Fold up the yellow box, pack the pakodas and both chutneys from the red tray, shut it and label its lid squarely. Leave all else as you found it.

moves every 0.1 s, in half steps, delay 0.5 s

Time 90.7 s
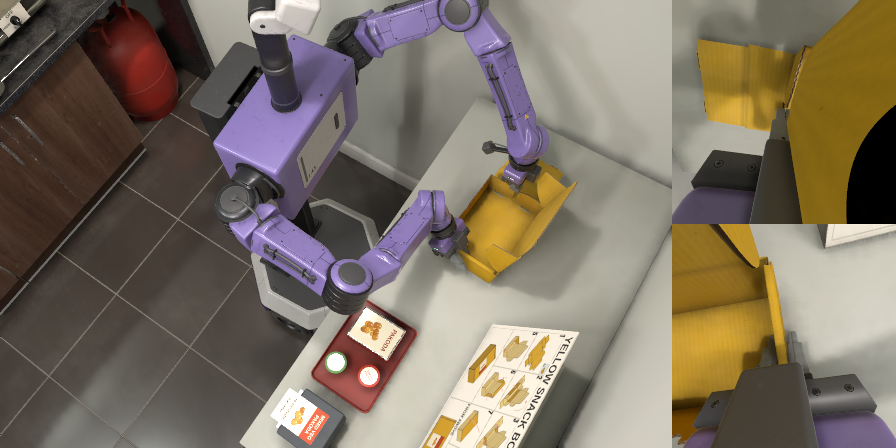C566 R554879383543582461438495422015e483799345 L589867431507600494438500422000e549760487

hold
L503504497
L504506495
hold
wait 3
L509506493495500491500
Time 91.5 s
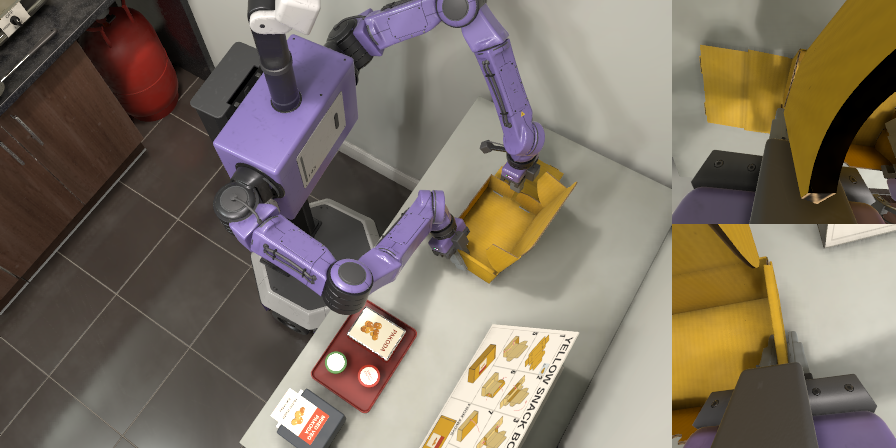C566 R554879383543582461438495422015e483799345 L590865430510599491438500422000e548758488

L513508488489500485500e496494500
L513514488
L508516490494500493500
L504518495501500503500
L501518498506500507500
L499520502509500510500
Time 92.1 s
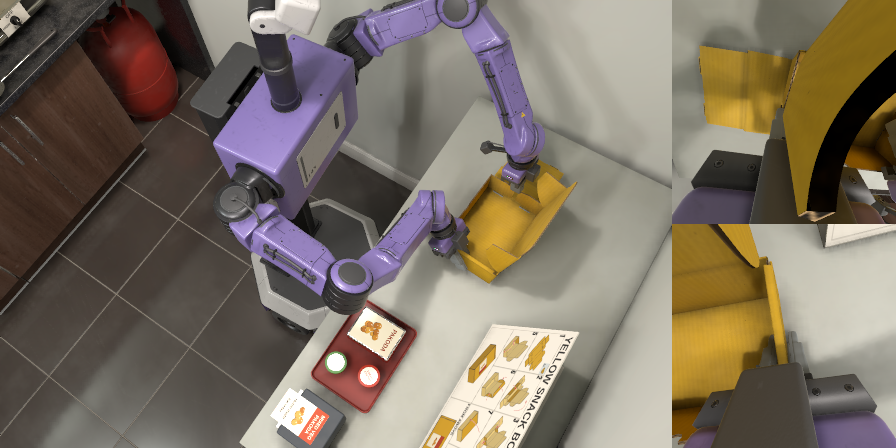C566 R554879383543582461438495422015e483799345 L590866429512599490438500422000e548758488

L499520502509500510500
L499520502507500509500
L499520502507500509500
hold
hold
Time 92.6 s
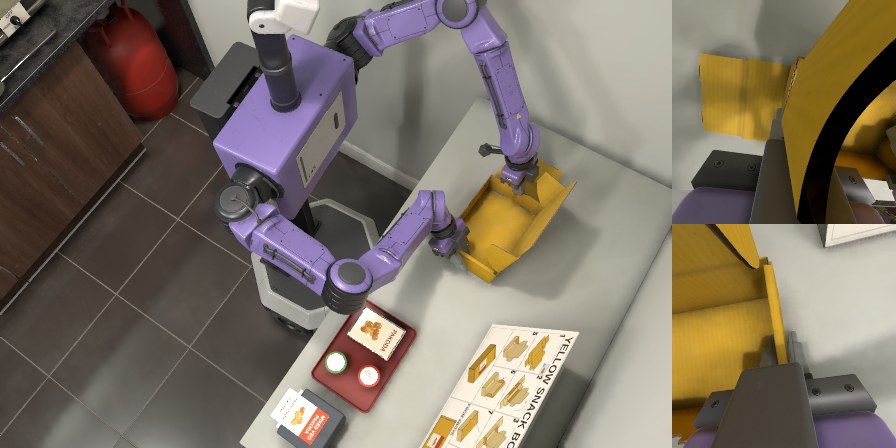C566 R554879383542582461438495422015e483799345 L591867429516598488438500422000e548759488

hold
hold
hold
R498526488490500498507 L500520500
R499530487
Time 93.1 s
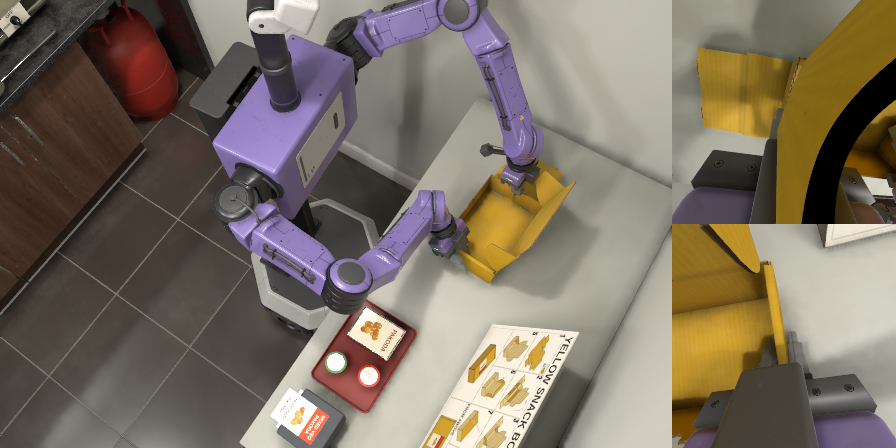C566 R554879383542582461438495422015e483799345 L590868429511599491438500422000e549760487

R499532487e505522509 L500522500
R501536487491500496507
R501538487
R501540487
hold
hold
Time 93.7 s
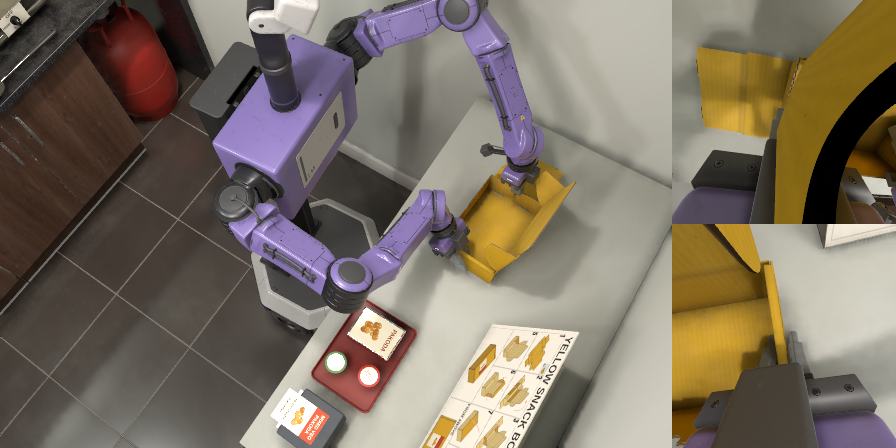C566 R554879383542582460438494422016e483799345 L590868429511599491438500422000e550760487

hold
hold
hold
hold
R500538489493500497510
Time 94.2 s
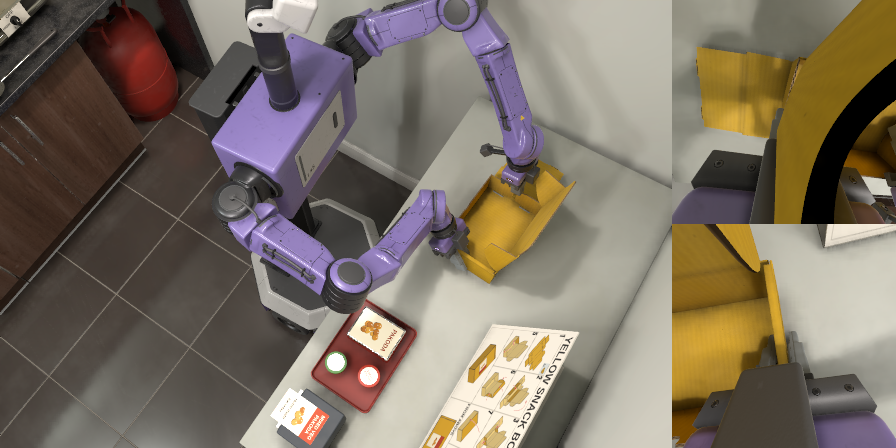C566 R554879383541582460438494422016e483800345 L590868429512599491438500422000e550760487

R502528496497500501508 L501514498
R505516504503500503496 L501506498503500503500
R507506505504500502500 L500496500497500497500
R506492502503502499500 L503482503491500490500
R506458502508502508500e495480491 L507458525482500480500
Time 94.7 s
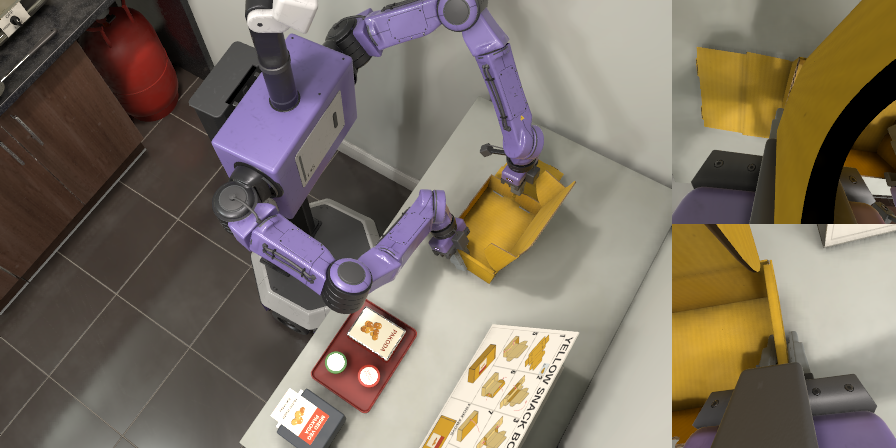C566 R554879383541582460438494422017e483800345 L590868429512599491438500422000e550760487

R502424505518504518500e488466487 L515440547478500476540
R497394507528502527500e482452480 L532452574472498473540
R495388513534502533500e486452486 L552478589470498473540
R508416518533502535500e499470502 L571512594470498473515
R522456524531502534500e519494523 L586538591470498473500
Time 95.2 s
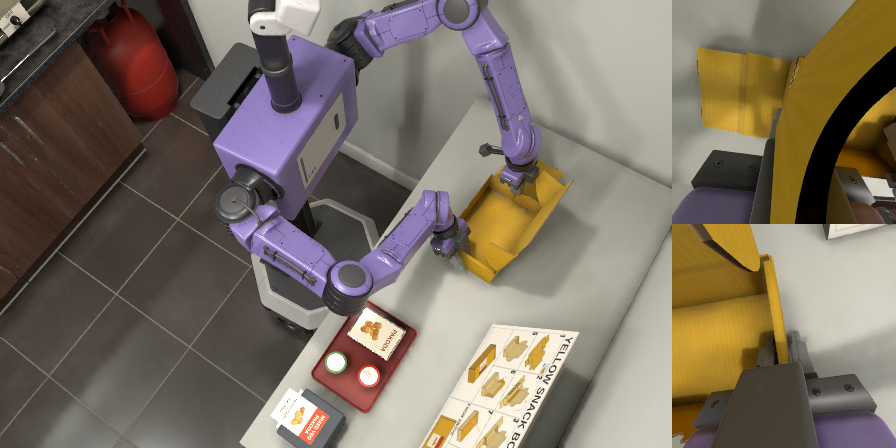C566 R554879384538585464438495422023e482800345 L590867429514598489438500422000e549758488

R524496521524500527500 L584562584470498473500
R516520513516500519500 L575578574470498473500
R506534507512500513500 L553578554471500471500
R498538499512500513500 L533570535473500472500
R498536499518500520500 L517560516481500477500
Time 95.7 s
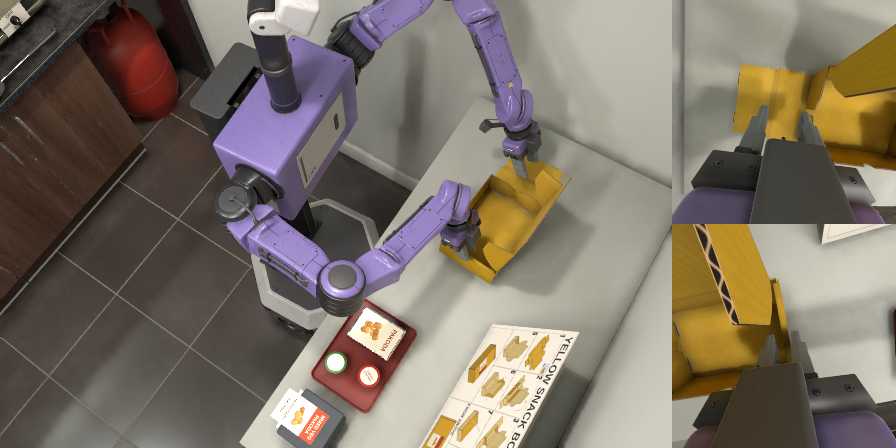C566 R554862385521596479438497422023e480792342 L599861443531591472438497421044e543751502

R499530497522502526500e509534515 L507554503489498485500
R500528500526502532500e513540521 L496540490
R499524497529502536500e515538526 L489524478
R499522497529502536500 L488510478
R499520497529502534500
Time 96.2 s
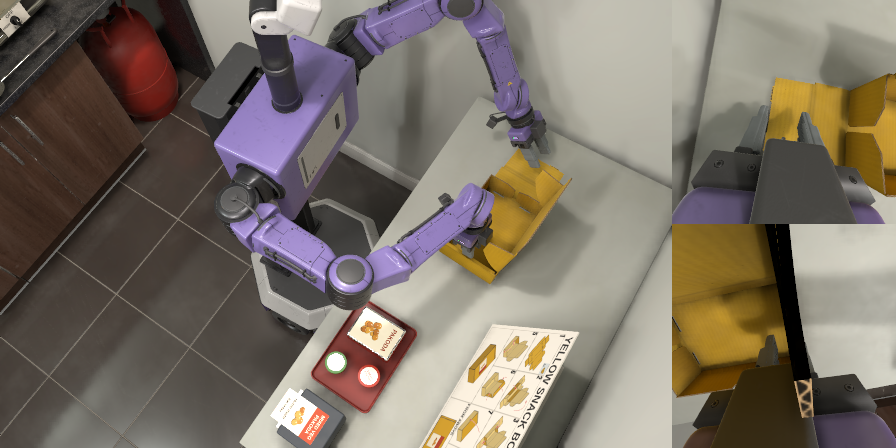C566 R556864388508599490438498422022e484795346 L610875455546577455438492422044e548757494

R501522498522502524500 L497506490
R501522498 L499504491
L497496490
L497488490
L496474488
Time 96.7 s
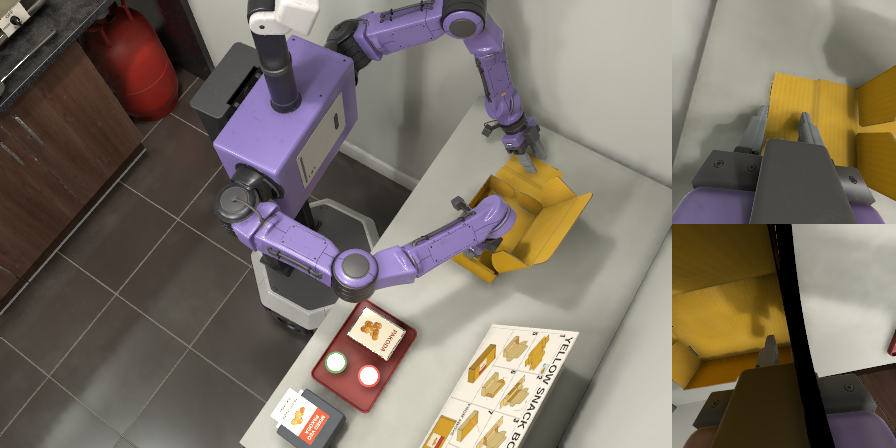C566 R556864388486599507438497422023e488800352 L609880454551573454438493422045e550763485

L494462482
L492452477
L490452477
L503466493
L519490512
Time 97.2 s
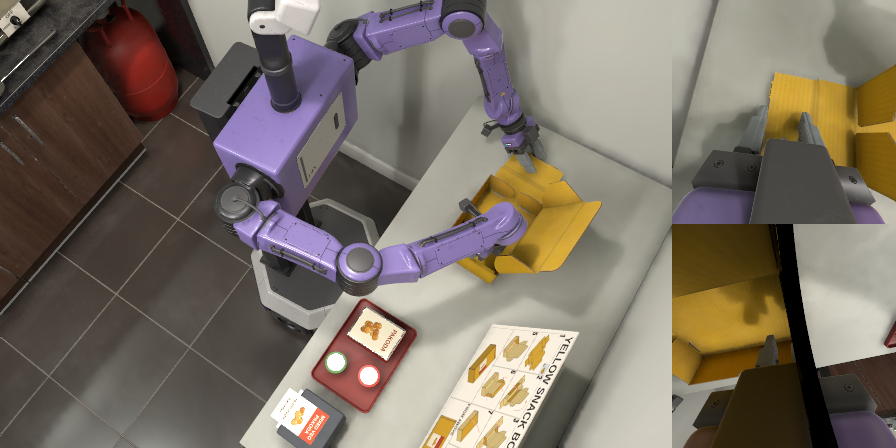C566 R557864388481598511438497422023e489800354 L609879454551573454438494422045e550762484

L526532521
L524564521
L514566512
hold
L505520498
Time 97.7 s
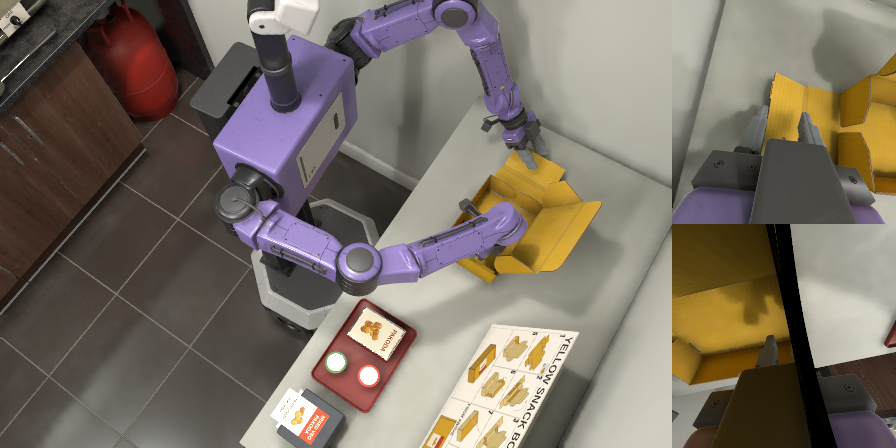C566 R556864388481598511438497422023e489800354 L608871453551573454438494421045e546755486

hold
hold
hold
hold
hold
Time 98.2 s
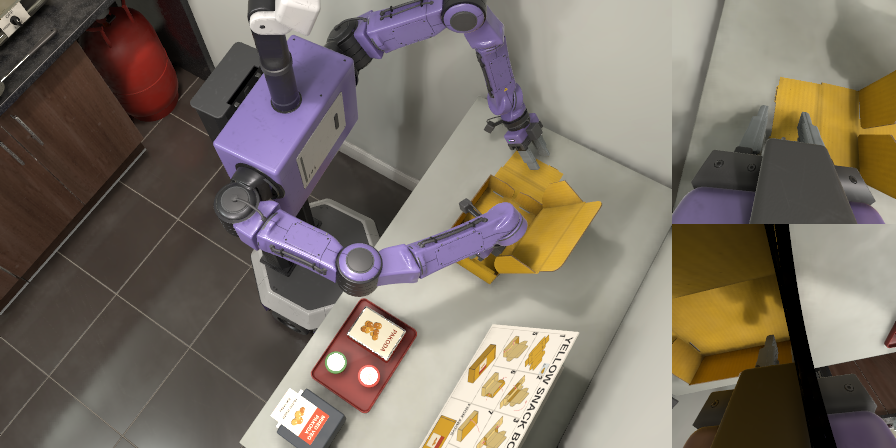C566 R556864388481598512437497422023e489800354 L611879456550573453438493422044e551762489

L505504498
hold
hold
hold
R498524495
R496524494 L503506497499500502500
R495524491 L502508496
R495524491
L500508496
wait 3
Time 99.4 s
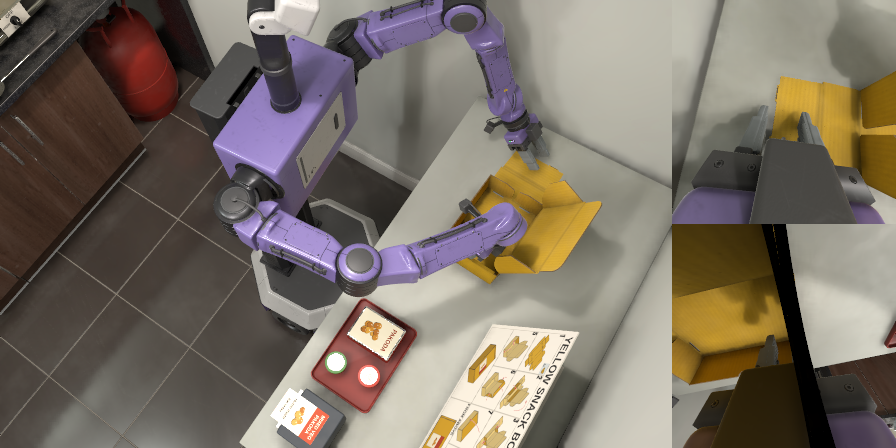C566 R556864388481598512437497422022e488800354 L611879456550573453438492422044e551763489

hold
hold
R495524491 L501500492490500509510
L498496488482500517500
L501496492482500517500
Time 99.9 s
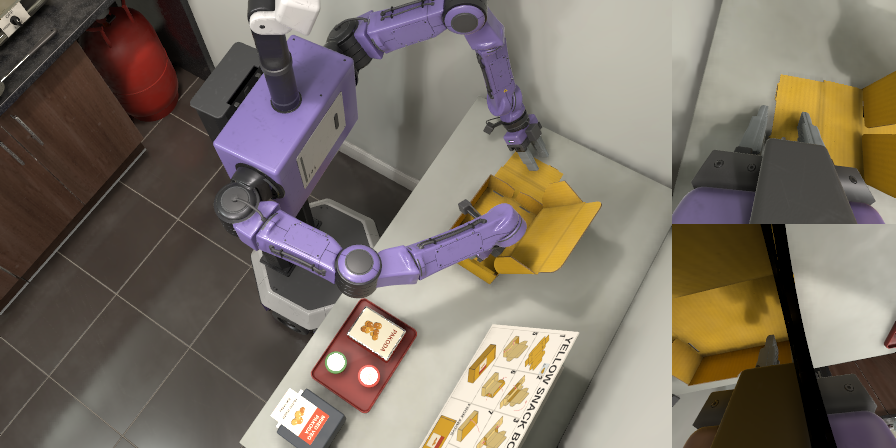C566 R556864388481598512437498422022e488800353 L611880456550573453438492422044e551763489

L503498493487500510500
hold
L502502494
hold
hold
hold
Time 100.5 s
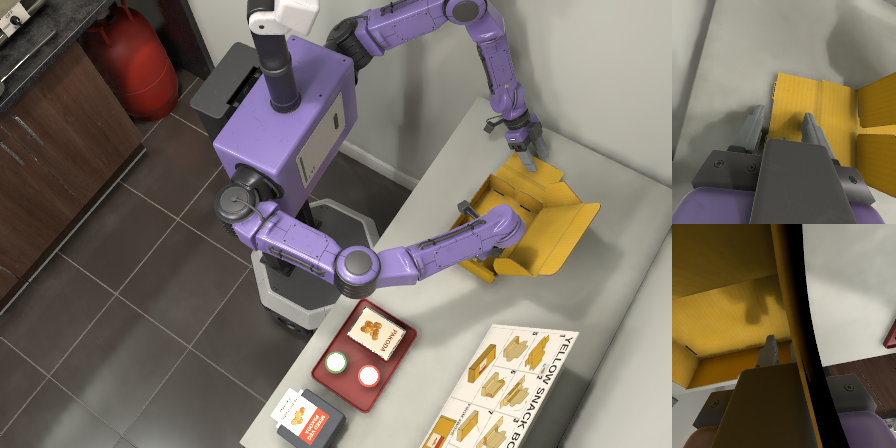C566 R556864387481598512438498422022e488800353 L610879455545572447439482423054e552764498

L496504488
L489504480
R499526497 L488502478502500501500
R502528501503500503500 L492502484504500500500
R504530502 L497502490508500497500
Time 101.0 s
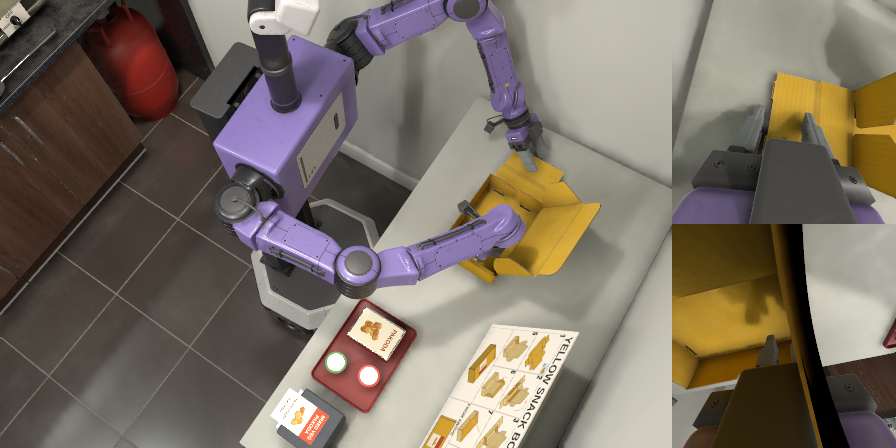C566 R556864387481598512438498422022e488800353 L610879455545572446439481423054e552764499

R503532503 L499500491509500495495
R502532501 L499496491509500493500
L500490489509502493494
L498482488509502495500
L498476484508502497496
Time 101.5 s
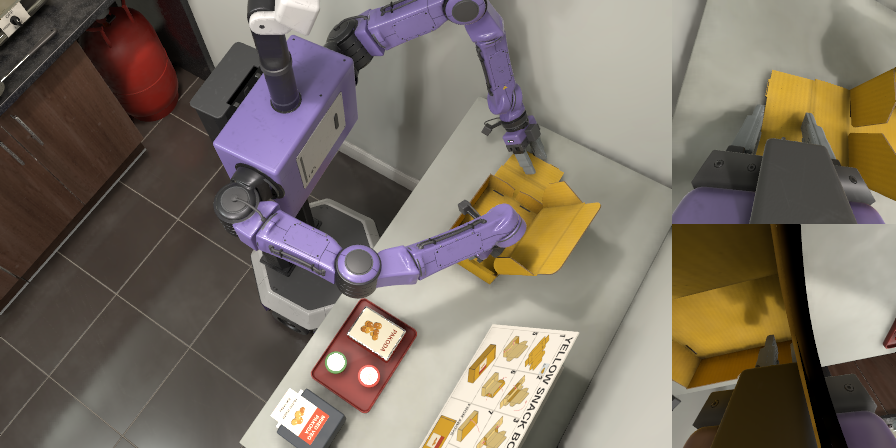C566 R556864387481598512438497422023e488800353 L608879453545572448439482423055e552763496

L495470481505502498500
L492468477
L489466474
L487468469
L481472462
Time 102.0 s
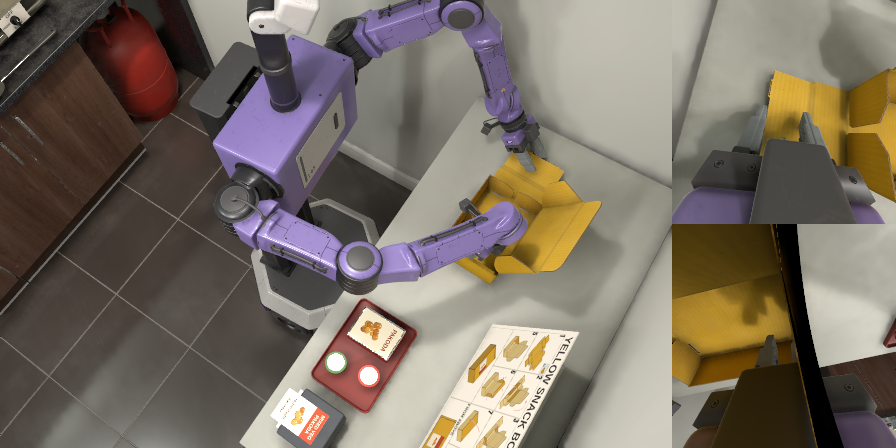C566 R556865388481598510438496422024e489800355 L608876453549573453439490421045e549760489

L478480459500502500460
L481490462506502496460
L486498471512502492469
L492504482512502492500
hold
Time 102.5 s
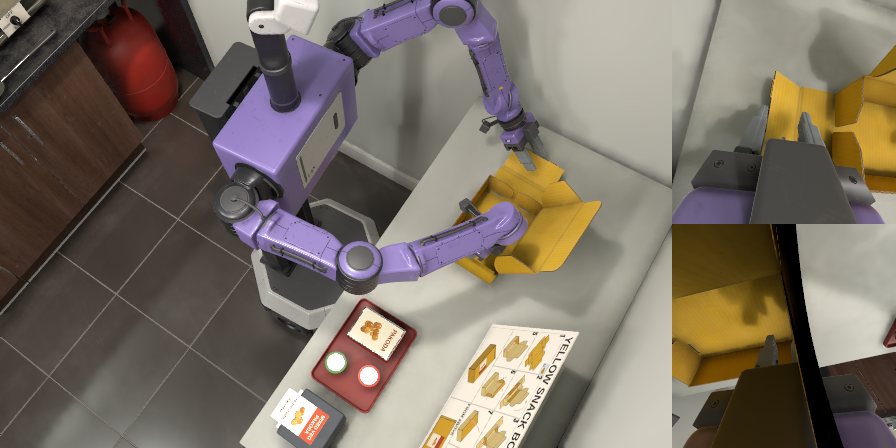C566 R556865388481598511438496422023e489800355 L606869450550573454439493421045e544753485

hold
hold
hold
hold
L504490495503502499500
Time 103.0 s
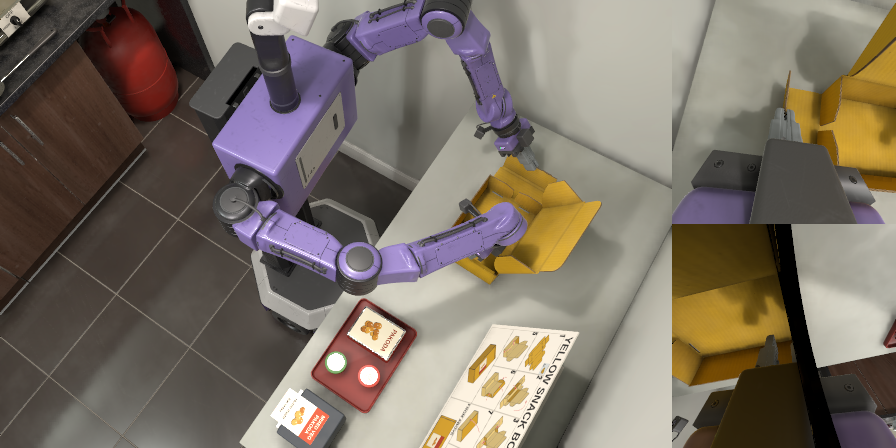C566 R556865388481598511438497422023e489800355 L602866445553573457439498421002e539751476

L501474492505500498500
L495454485
L489444478506500496500
L484442472505502498500
L480444464505502498500
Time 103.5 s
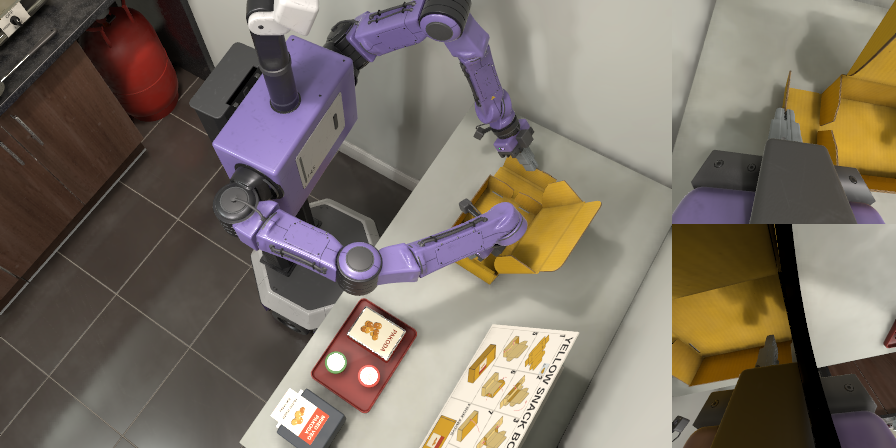C566 R556865388481598511438497422023e489800355 L602866445553573457439499421002e538751474

L474450457505502498500
L471458454
L470468451503502497500
L472476452
L476486458503502499500
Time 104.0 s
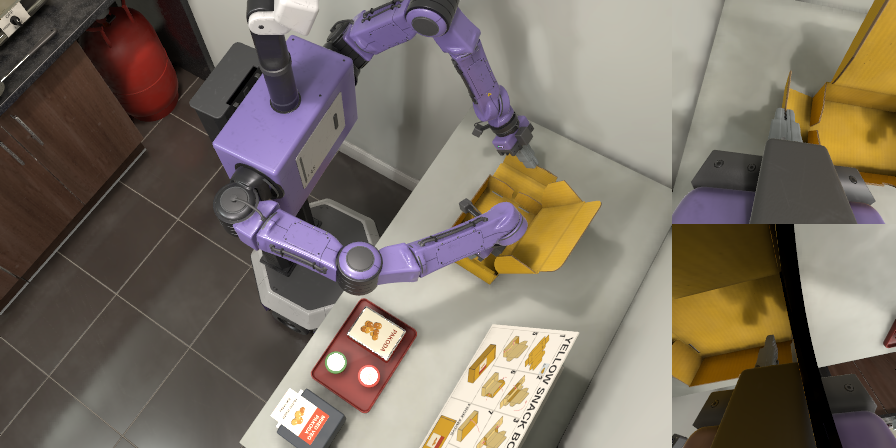C566 R556865388481598511438496422023e489800355 L599857442555573460439503421002e531745473

L483492467501502498522
L491498479500502500500
hold
hold
L509502499
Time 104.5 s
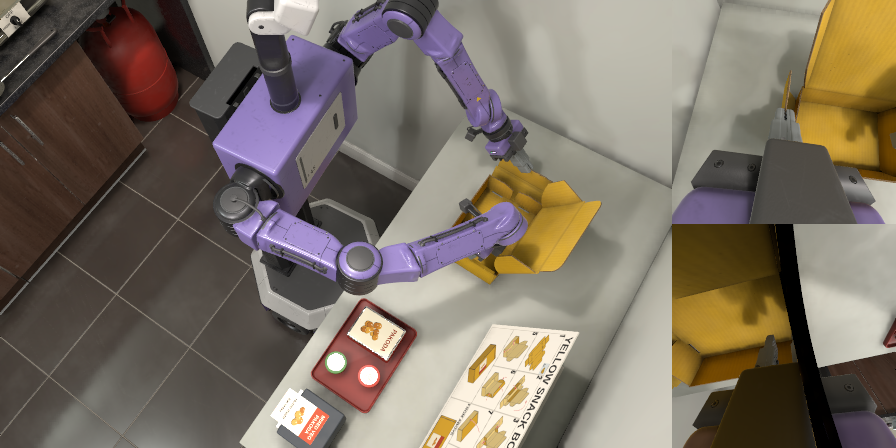C566 R556865388481598511438496422023e489800355 L593849433557573463439507421002e518739466

L526486521496500498500
L547470548493500497534
L566470575489500495500e548484593
L577484590489500495500e563494604
L583502597490500494500
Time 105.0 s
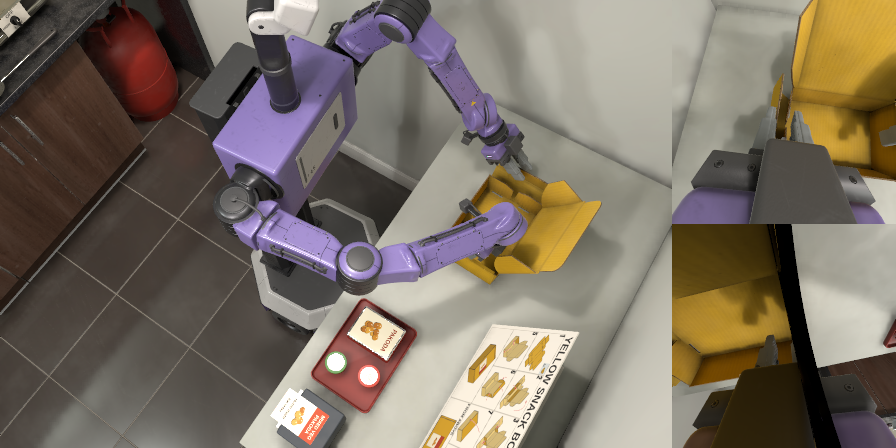C566 R556865388481598511438496422023e489800355 L591848431557573462439507421024e516738465

L583518597490500494500
L578538595488500493500
L572556588488500493500
L557566571488500493500
L541564552490500494500
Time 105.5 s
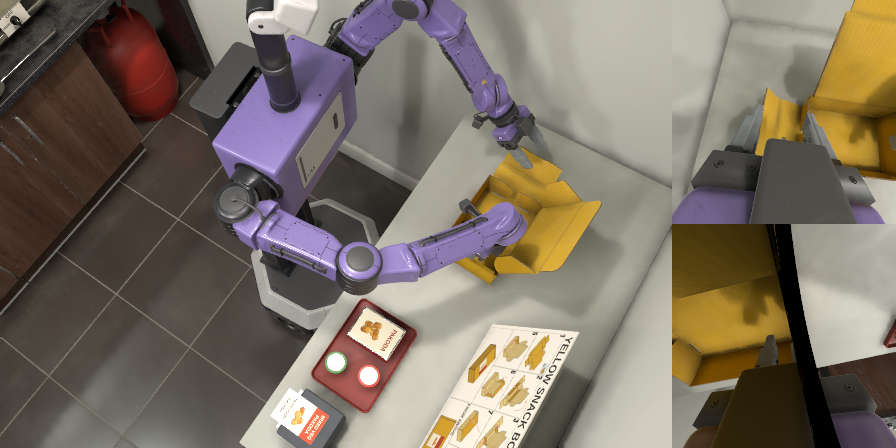C566 R556865388481598511438496422023e489800355 L600843442559569458439504421058e522736477

L525546528
L514528512
L508512501498500499500
hold
hold
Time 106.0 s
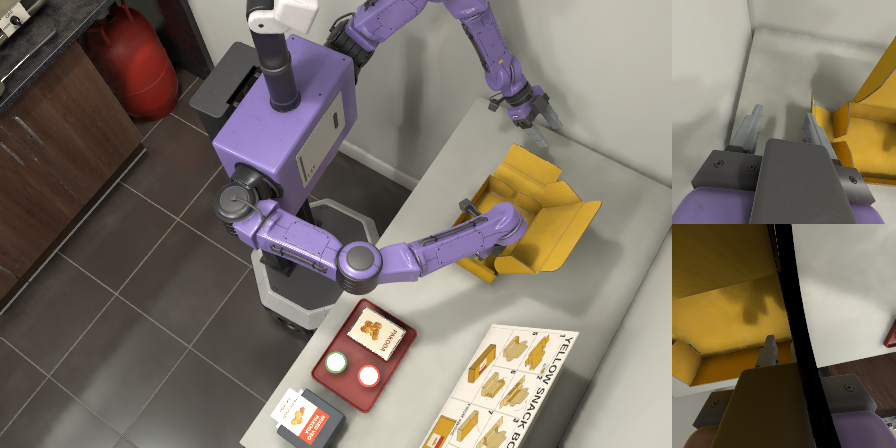C566 R556865388481598511438496422023e489800355 L613851459562563452438501421058e537743494

hold
hold
hold
L506506496
L509506495
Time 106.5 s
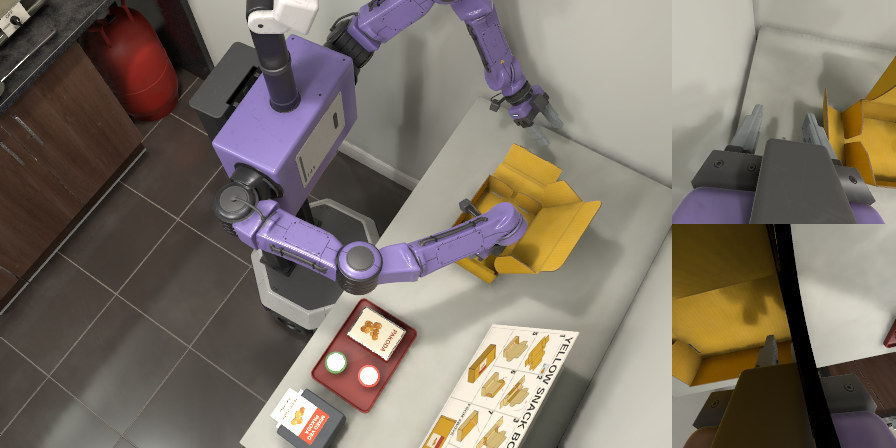C566 R556865388481598511438496422023e489800355 L614855462563560451438500421058e541748497

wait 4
L488522478
L471534460500498500500
L457530441499498502500
L453516435494498504500
L459508438484500513500
L465510444474500522500
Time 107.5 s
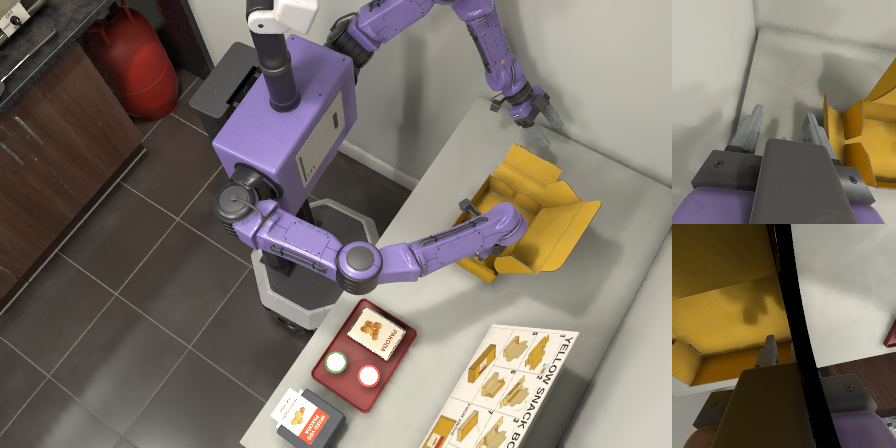C566 R556865388481598511438496422023e489800355 L615855462563560451438500421058e542749497

L470518451467500528500
L474526457464500530500
L476534458462500530500
L477540460461500532500
L480546464461500532500
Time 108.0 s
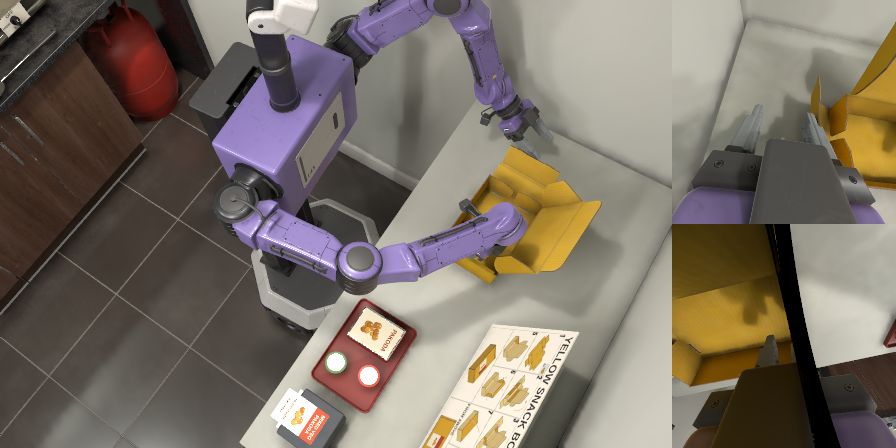C566 R556865388481598511438497422023e489800355 L606858452561560449439494421058e542749490

L481548466462502530500
L485536472468502526500
L485522472477502519500
L485504472496500505500
L483494467514500493500
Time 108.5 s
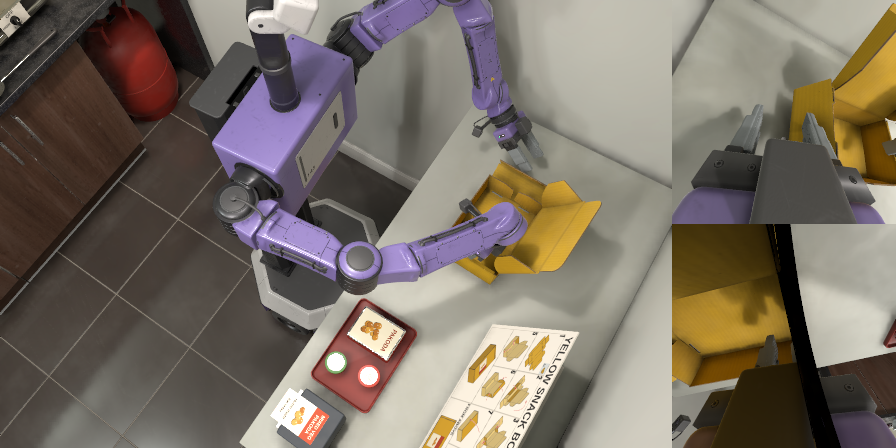C566 R556865388481598511438496422023e489800355 L601862445552557436443467425058e546755502

L480486464527502483500
L481486462536502480500
L479488461543506485500
L478494459547508491500
L477502456548512505500
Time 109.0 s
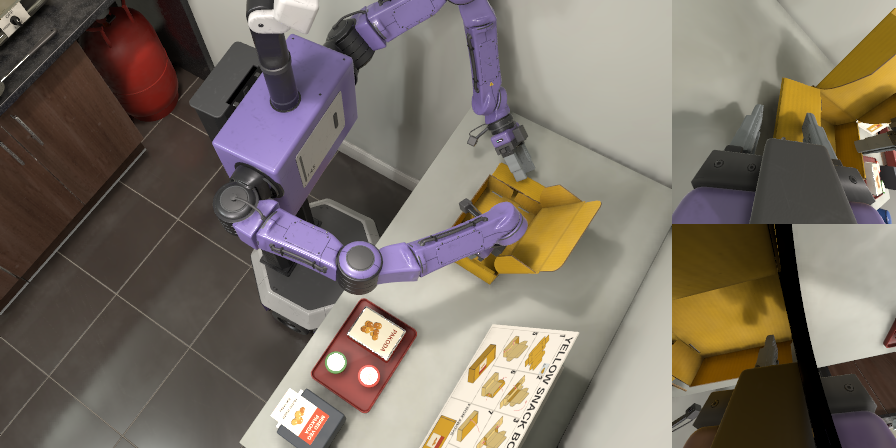C566 R556865388481598511438496422023e489800355 L597867440543550425449445434058e551765511

L476512453546512515493
L476522453542512524500
L476534453536510528500
L487530464525508523500
hold
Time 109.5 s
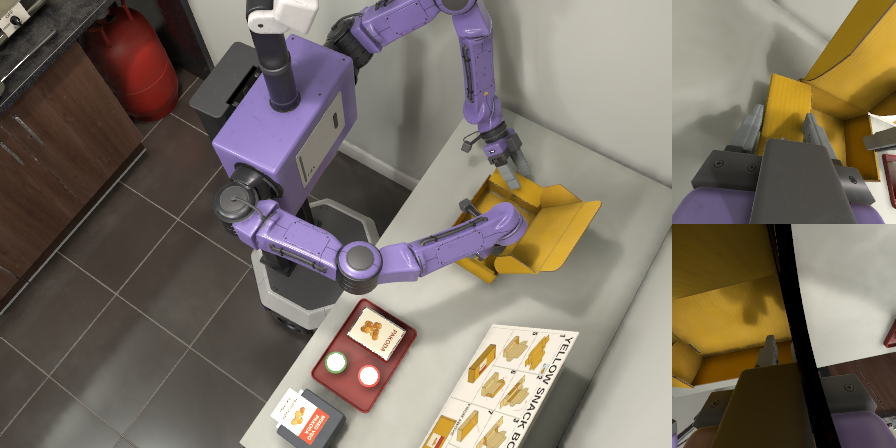C566 R556865388481598511438496422023e489800355 L592863433548560436443465426058e546753493

hold
hold
L506506496
hold
hold
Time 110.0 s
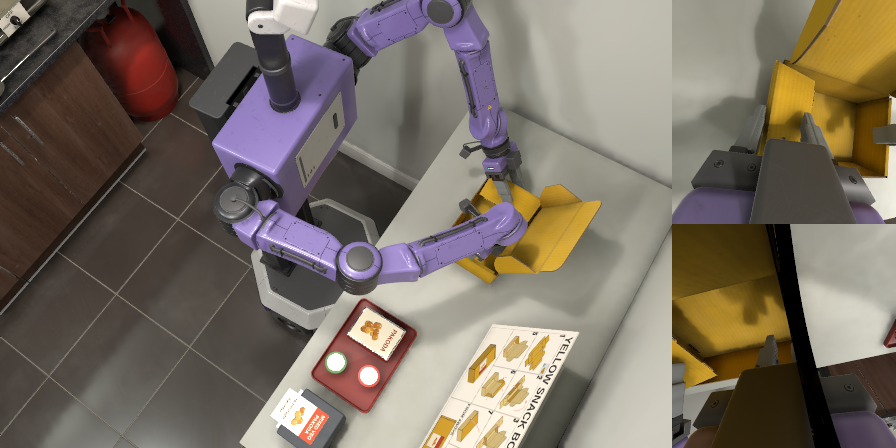C566 R556865388481598511438496422023e489800355 L587866425535580452441479422051e540749482

L509512499503500497493
L510520502509500493488
L510528502516500487500
L509538499521500485497
L509544499525500480500
L510548502527500481500
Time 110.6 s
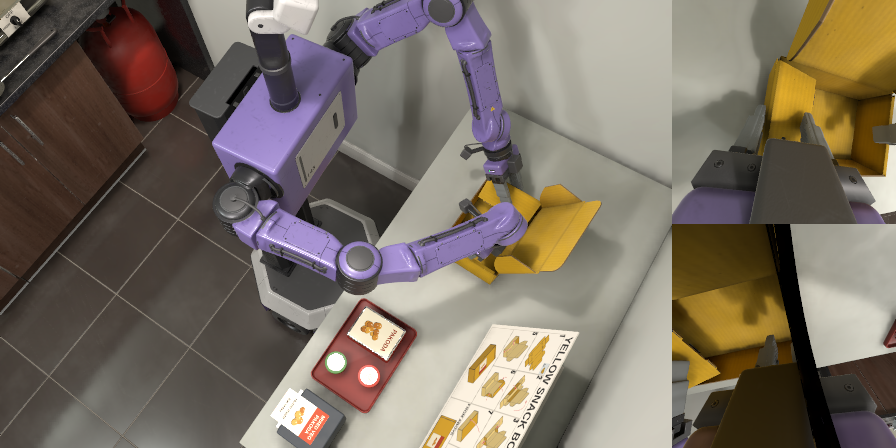C566 R556865388481598511438496422023e489800355 L586866425533582453441479422052e541749483

L510552502525500480500
L510554502521500485500
L509542499515500489500e471538434
L509524499e488520471
L507506499503500499497e500502500
